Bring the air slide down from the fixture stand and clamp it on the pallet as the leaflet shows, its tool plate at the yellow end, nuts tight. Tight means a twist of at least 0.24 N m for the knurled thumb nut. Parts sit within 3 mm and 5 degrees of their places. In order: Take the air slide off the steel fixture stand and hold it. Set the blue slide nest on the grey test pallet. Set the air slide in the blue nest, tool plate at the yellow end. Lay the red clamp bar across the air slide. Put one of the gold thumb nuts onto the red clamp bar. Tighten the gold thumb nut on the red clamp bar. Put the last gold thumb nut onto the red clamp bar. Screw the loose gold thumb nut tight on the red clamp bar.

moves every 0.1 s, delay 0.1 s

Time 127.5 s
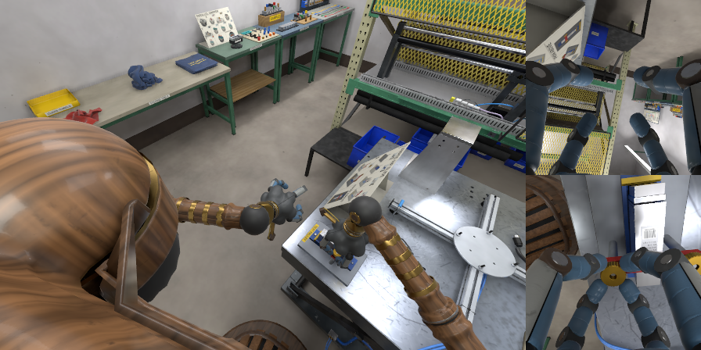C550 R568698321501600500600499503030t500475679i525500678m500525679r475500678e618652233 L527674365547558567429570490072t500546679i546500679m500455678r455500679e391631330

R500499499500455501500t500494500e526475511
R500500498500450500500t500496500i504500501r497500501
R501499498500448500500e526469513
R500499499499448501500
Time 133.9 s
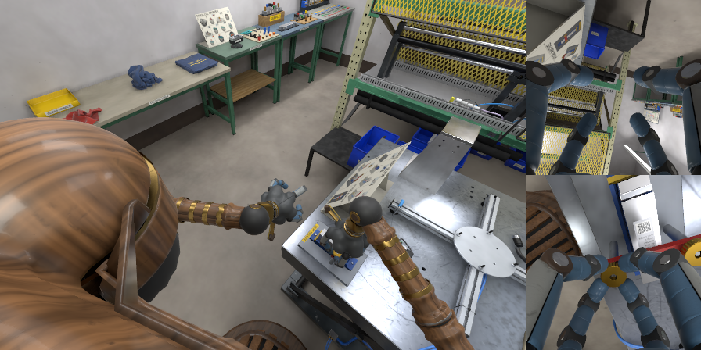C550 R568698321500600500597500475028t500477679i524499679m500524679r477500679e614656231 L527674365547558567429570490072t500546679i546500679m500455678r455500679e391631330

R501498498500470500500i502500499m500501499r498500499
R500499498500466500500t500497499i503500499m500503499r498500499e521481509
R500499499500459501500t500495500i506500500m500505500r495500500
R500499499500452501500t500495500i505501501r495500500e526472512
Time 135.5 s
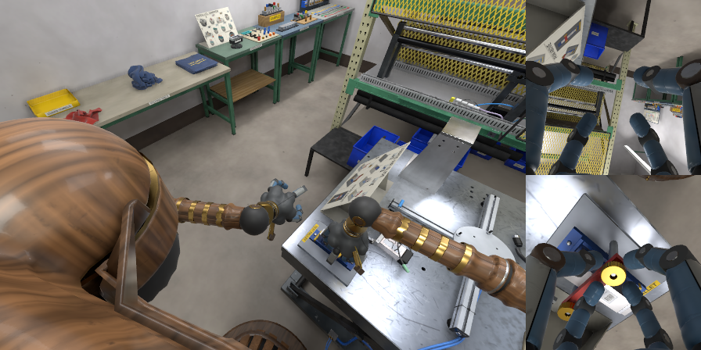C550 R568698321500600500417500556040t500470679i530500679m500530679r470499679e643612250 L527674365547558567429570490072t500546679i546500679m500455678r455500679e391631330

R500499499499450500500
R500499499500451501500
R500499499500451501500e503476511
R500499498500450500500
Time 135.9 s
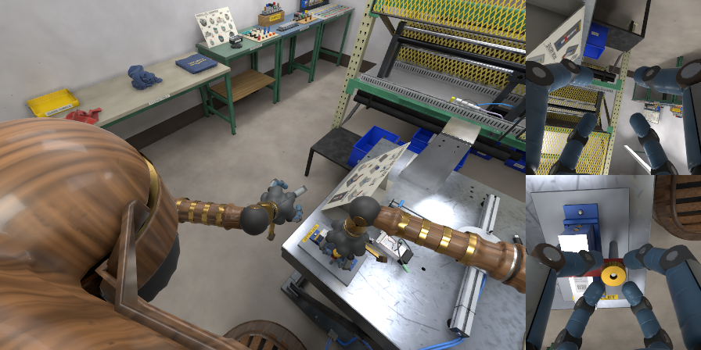C550 R568698321500600500401500484040t500470679i530500679m500530679r470499679e645600256 L527674365547558567429570490072t500546679i546500679m500455678r455500679e391631330

R500499499500450500500
R500499499500451501500e500477511
R501499499500451501500
R501499498500451500500
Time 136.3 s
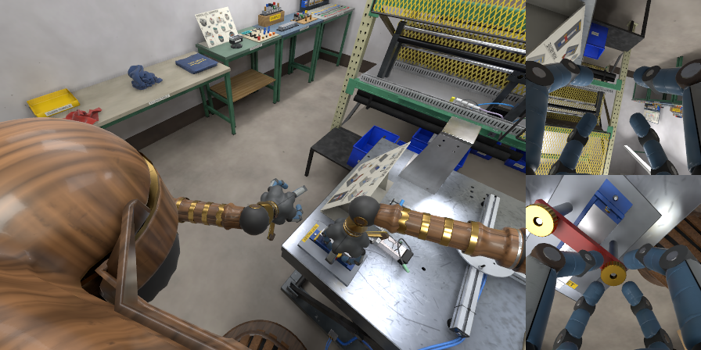C550 R568698321500600500440500420040t500470679i530500679m500530679r470499679e645590261 L527674365547558567429570490072t500546679i546500679m500455678r455500679e391631330

R500499498500451500500e497479511
R500499499500450500500
R501499499500450500500t500502500i498500500m500497500r502501500
R500499498500451501500t500508500i492500500m500495500r507501500e497482508
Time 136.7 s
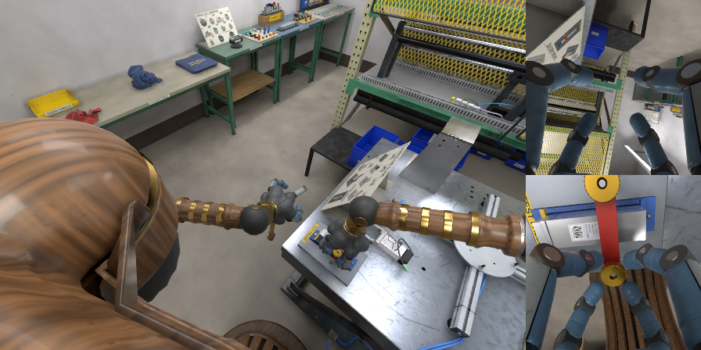C550 R568698321501600500511500401039t500470679i530500679m500529679r470500679e643581266 L527674365547558567429570490072t500546679i546500679m500455678r455500679e391631330

R500500498500452501500t500510500i490500500m500495500r510500500
R501500499500468500500t500505500i495500500m500494500r505500500
R500500498500488500500t500500499m500494500r505500500
Rt500503498i496500498m500497498r503500498
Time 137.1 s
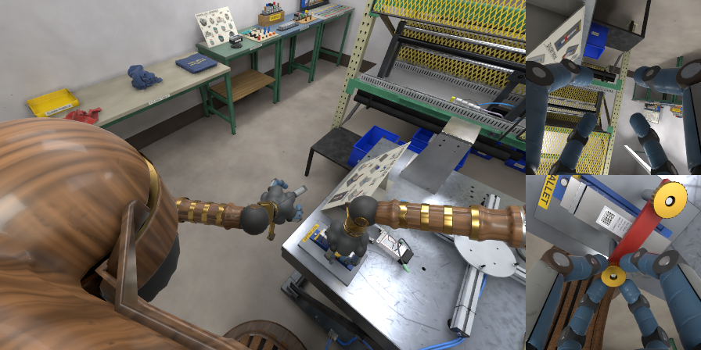C550 R568698321500600500556500417028t500476679i524500680m500524680r476500679e642576268 L527674365547558567429570490072t500546679i546500679m500455678r455500679e391631330

Rt500509496i488499494m500491495r511500495
R501499499500501500500t500514494i480500490m500485491r517500490
R501499499500517500500t500515493i479500489m500483491r519500490
R500499499500537500500t500515492i479500488m500482489r520500488e503512494
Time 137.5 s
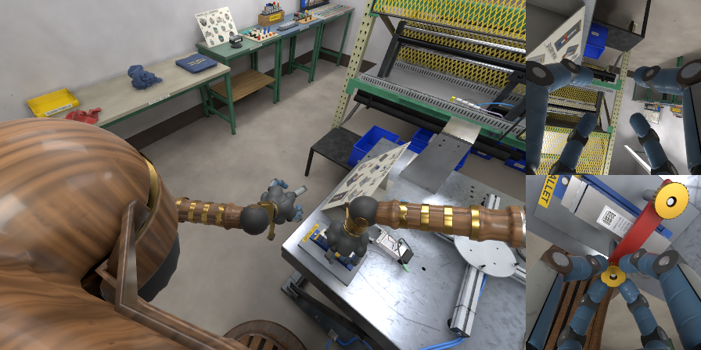C550 R568698321500600500547500412024t500478679i522501679m500523678r478500679e642578267 L527674365547558567429570490072t500546679i546500679m500455678r455500679e391631330

R500499498500548500500i479499489
R500499498500550500500
R500498498501550500500m500482490e504519490
R500498498500550500500
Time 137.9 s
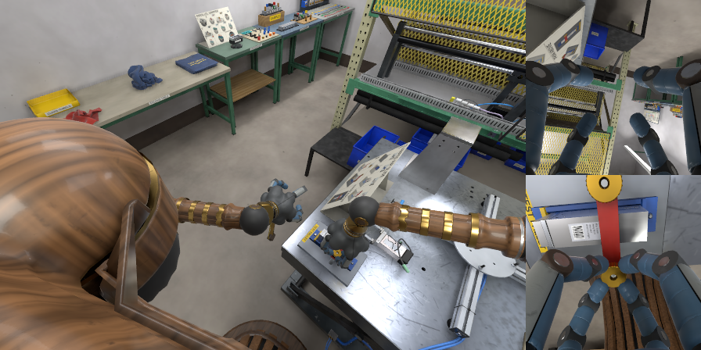C550 R568698321500600500475500403024t500479679i522501679m500522678r478500678e644586263 L527674365547558567429570490072t500546679i546500679m500455678r455500679e390631330

R500499498500549500500
R500498498500549500500e501519491
R500498498500550500500
R500499498500550500500
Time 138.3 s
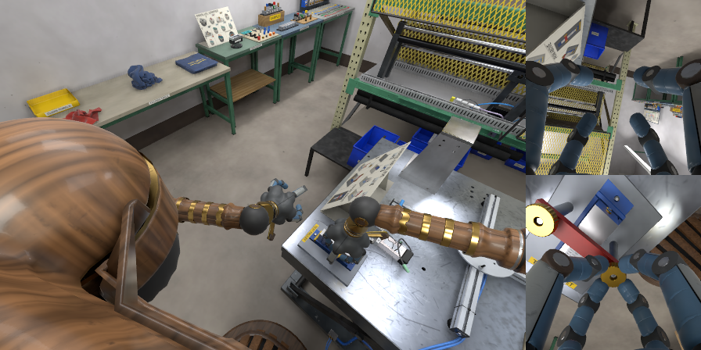C550 R568698321500600500415500447024t500479678i522501679m499522678r478500678e645595258 L527674365547558567429570490072t500546679i546500679m500455678r455500679e390631330

R500499498500549500500
R500498499500549500500e498522490
R500498499500550500500i479498489m501482491
R500499499500550500500
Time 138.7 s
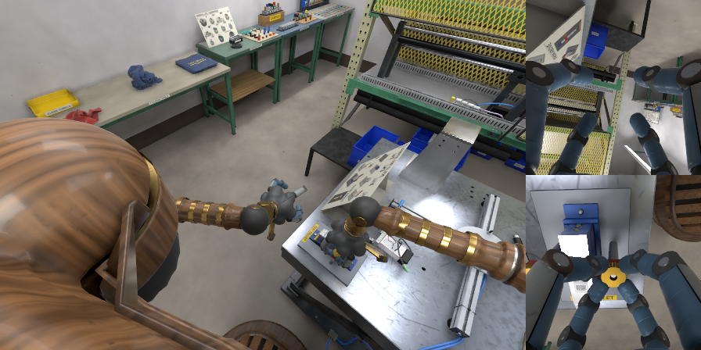C550 R568699321500600500402500519024t500479678i522501679m500523678r478500678e644606253 L527674365547558567429570490072t500546679i546500679m500455678r455500679e390631330

R500498499500550500500e495524489
R500499498500551500500
R500499499500551500500
R500498499500552499500e491528488
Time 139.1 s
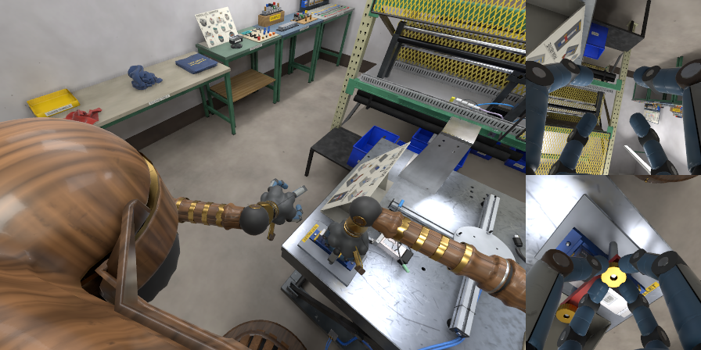C550 R568699321499600499443500582024t500479678i522500679m500522678r478500678e641618247 L527674365547558567429570490072t500546679i546500679m500455678r455500679e390631330

R500499499501552499500
R500499499501552499500e487528488
R500498499500552500500i479498487r520498489
R500499499500552500500e483529488
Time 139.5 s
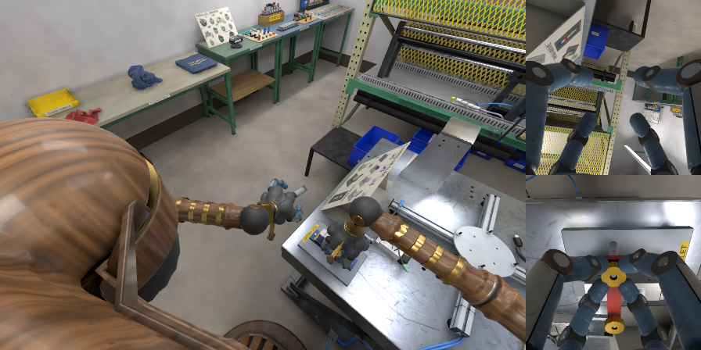C550 R568699321499600500519501598024t500478679i522500679m500522678r478500678e636631242 L527674365547558567429570490072t500546679i546500679m500455678r455500679e391631330

R500499499500552499500
R500498499500552499500
R500498499501552499500e477529489
R500498499501552499500
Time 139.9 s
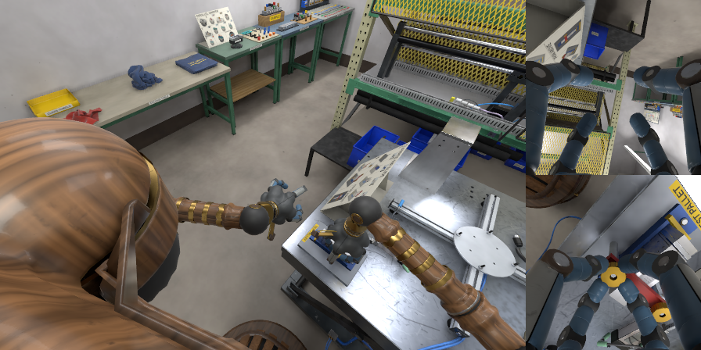C550 R568699321500600500584501555024t500478679i522500678m500522678r478500678e626644236 L527674365547558567429570490072t500546679i546500679m500455678r455500679e391631330

R500498499500552500500e473526490
R500498499500552500500
R500498498500547499500t500510495i485499493m500488494r514499493e473522493
R500498498500530499500t500503498i496500498m500496498r504500498e488510498
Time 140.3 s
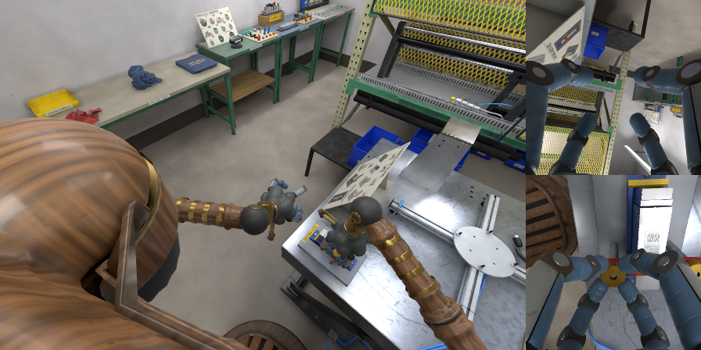C550 R568699321499600499598501481024t500478679i522500679m500522678r478500678e614656231 L527674365547558567429570490072t500546679i546500679m500455678r455500679e391631330

R500498499501509499500t500499500i501500500m500501500r499500500e506495504
R500498499501489499500t500499500m500501500r499500500e520483508
R500498498500475500500t500498500i501500500m500502500r498500500
R500498498500469500500t500498499i502500499m500502499r498500499e520481509
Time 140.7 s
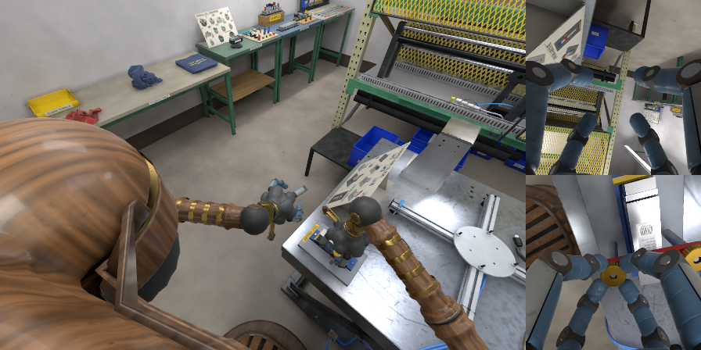C550 R568698321500600500599500490029t500476679i524500679m500524679r476499679e619651233 L527674365547558567429570490072t500546679i546500679m500455678r455500679e391631330

R500499499500464500500t500495499i506500499m500505499r494500499
R500499499500457501500t500495500i506499499m500505500r495500500e524474511
R500499498500451501500
R501499498500448501500i502500501e524468513
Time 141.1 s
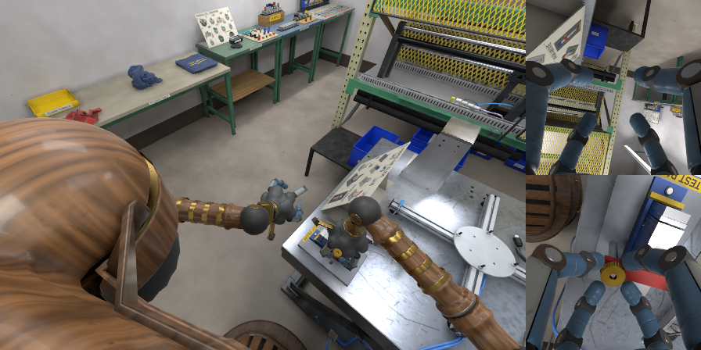C550 R568698321501600500586499551039t500471679i530500678m500529678r471500678e629641237 L527674365547558567429570490072t500546679i546500679m500455678r455500679e391631330

R501499498499448501500
R501499499499448500500
R500499499500448501500e517468515
R500499499500448501500
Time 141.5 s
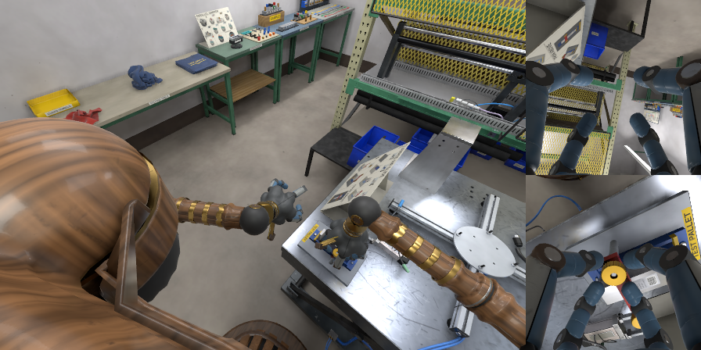C550 R568698321501600500523500597040t500470679i530500679m499529678r471500679e637627244 L527674365547558567429570490072t500546679i546500679m500455678r455500679e391631330

R500499499500450501500
R500499498500454501500e507483508
R500499498500457500500
R500498499500455500500
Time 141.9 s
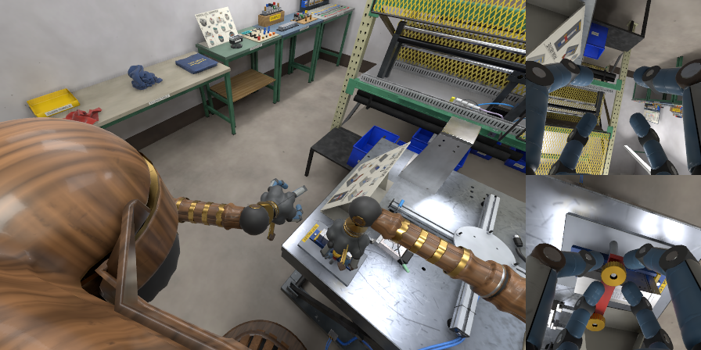C550 R568698321500600500453500588040t500470679i530500679m499529678r471500679e642617248 L527674365547558567429570490072t500546679i546500679m500455678r455500679e391631330

R501499499500451500500
R501499499500449501500e506472513
R500499499500450501500
R500499499500451500500
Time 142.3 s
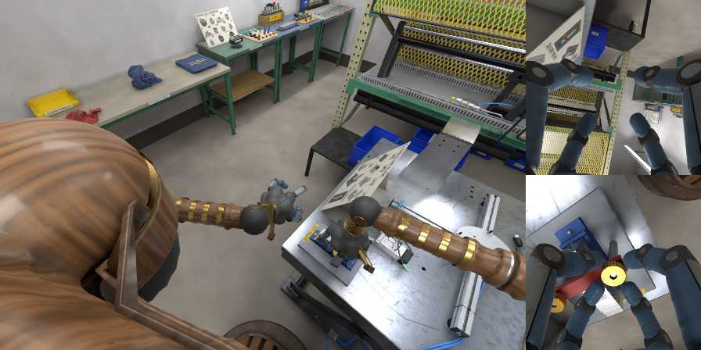C550 R568698321500600500405500532040t500470679i530500679m499530678r471500679e644606253 L527674365547558567429570490072t500546679i546500679m500455678r455500679e391631330

R500499498500451500500e502475513
R500499498500450500500
R500499499500450500500
R500499499500451500500e499477512
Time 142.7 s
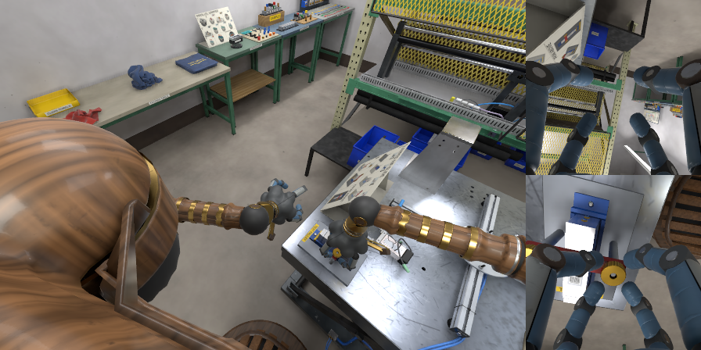C550 R568698321500600500409500458040t500470679i530500679m499530678r471500679e645595259 L527674365547558567429570490072t500546679i546500679m500455678r455500679e391631330

R501498499500451500500
R501499498500450501500
R501499498500450501500e498480509
R500499498500451500500
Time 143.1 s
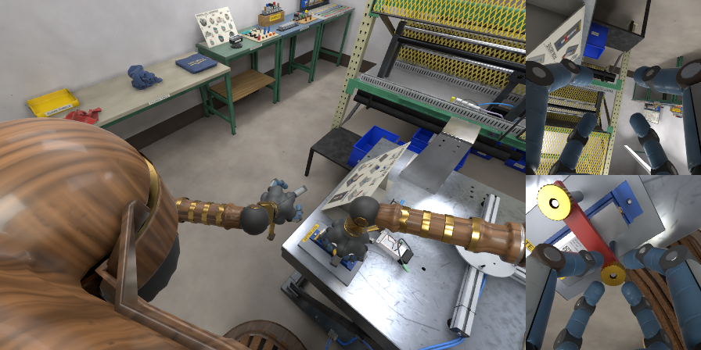C550 R568698321500600500463500407040t500470679i530500679m499530678r471500679e644586263 L527674365547558567429570490072t500546679i546500679m500455678r455500679e391631330

R500499499500451500500
R500500499500451500500t500504500i495500500m500497500r504500500e495483510
R501500499500451500500t500510500i490500500m501491500r509500500
R500500499500457500500t500503499i495500498m501496499r505500499
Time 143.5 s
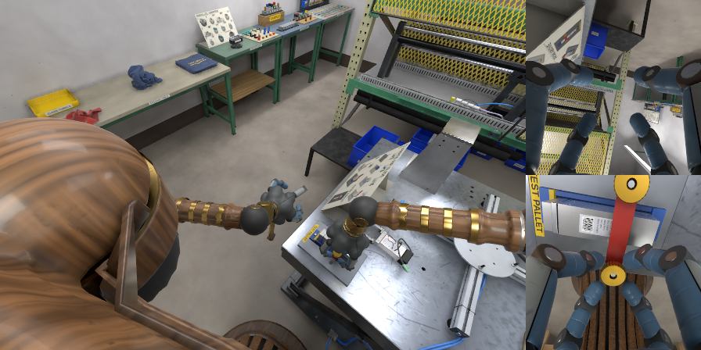C550 R568699321501600500536500407033t500474679i527500679m500527679r473500679e642578268 L527674365547558567429570490072t500546679i546500679m500455678r455500679e391631330

R500500498500475501500t500502500i498500499m500499500r502500500
Rt500502499i498500499m500499499r502501499
Rt500508497i489500496m500490496r510501496
Rt500512495i483500493m500484493r516501492
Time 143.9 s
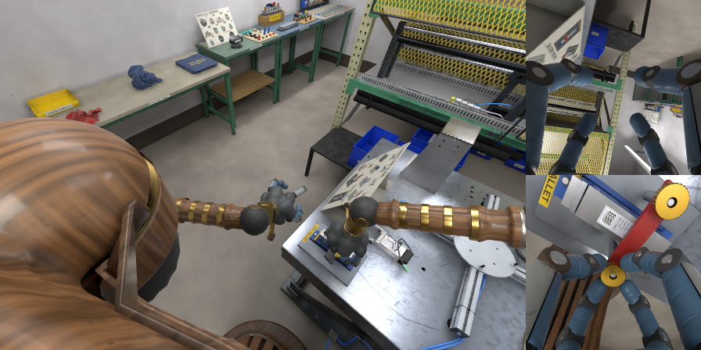C550 R568699321500600500556500417028t500477679i523500678m500524678r476500679e642576268 L527674365547558567429570490072t500546679i546500679m500455678r455500679e391631330

R500499498500506500500t500514493i480500490m500482491r519500490
R500499498500524500500t500517491i476500487m500478488r523500487e501506498
R500499498500541500500t500519489i473500484m500475485r527500484
R500499498500548500500t500521488i470500481m499472483r529499482
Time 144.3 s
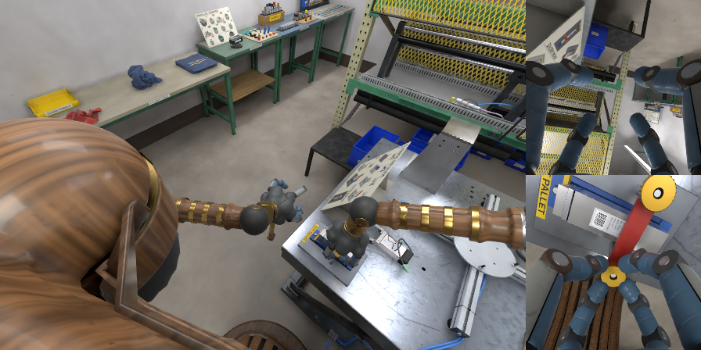C550 R568698321500600500525500403024t500478678i522499678m501522678r478501678e643579267 L527674365547558567429570490072t500546679i546500679m500455678r455500679e391631330

R500499498500548500500t500523486i467501478m498469480r532498479e503518492
R500499499500549499500i467502478
R500499499500550500500
R500499498500550500500m497470481r531497480e503520489
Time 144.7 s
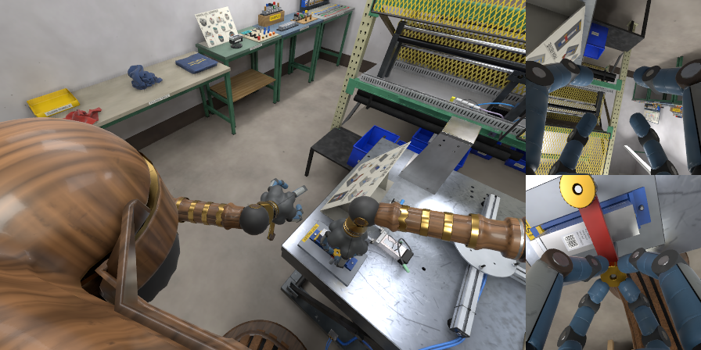C550 R568698321500600500453500412023t500479678i522499678m502522677r478501678e644588262 L527674365547558567429570490072t500546679i546500679m500455678r455500679e391631330

R500499498500550500500
R500499499500550500500
R500499498500550500500e500522490
R500499498500551500500
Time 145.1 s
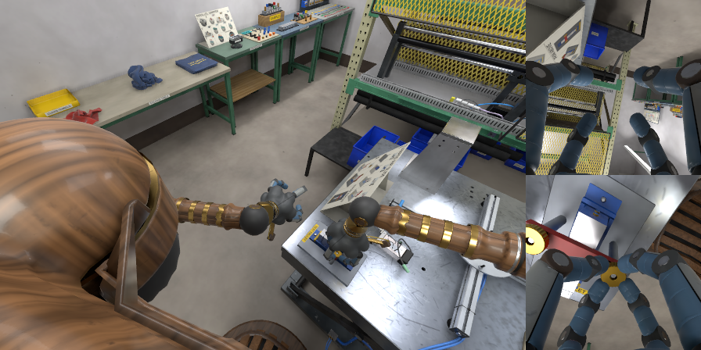C550 R568699321500600500405500469023t500479678i521499678m501522677r478501678e645597257 L527674365547558567429570490072t500546679i546500679m500455678r455500679e390631330

R500499499500551500500t500522487i468503479m497470481r531496480
R500499499500550500500e497524489
R500499499500546499500
R500499499500529500500
